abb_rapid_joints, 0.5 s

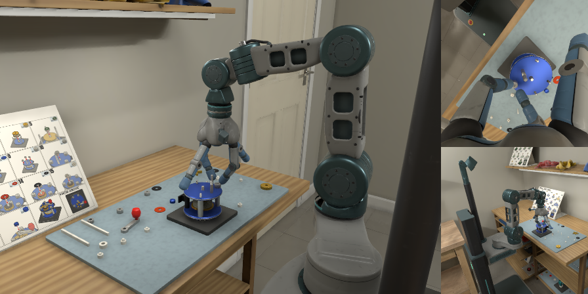R joints 67 -76 -2 114 -1 69 14, 426 -99 117, 0 1 -100, 100 -5 0, 13, tips 0 -16 158, 124 0 138, 0 16 158, -124 0 138. Torso joints 523. Base. Camera -105 641 507, 55 -77 -32, -81 -58 2
MoveAbsJ [66.9,-76.4,-2.4,113.5,-1.0,68.8,13.6], vmax, fine, tool0;
g_MoveTo 13.1;
Set_thumb [0.0,-15.9,157.7];
Set_index [123.9,0.0,138.3];
Set_middle [0.0,16.2,157.8];
Set_ring [-123.9,0.0,138.2];
Set_torso [523.3];
Set_base [0.0,0.0,0.0];

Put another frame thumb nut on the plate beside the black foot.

MoveAbsJ [57.4,-65.9,9.8,95.1,-0.4,74.7,2.6], vmax, fine, tool0;
g_MoveTo 27.0;
Set_thumb [0.0,-22.9,157.6];
Set_index [124.1,0.0,138.5];
Set_middle [0.0,23.2,157.8];
Set_ring [-124.5,0.0,138.2];
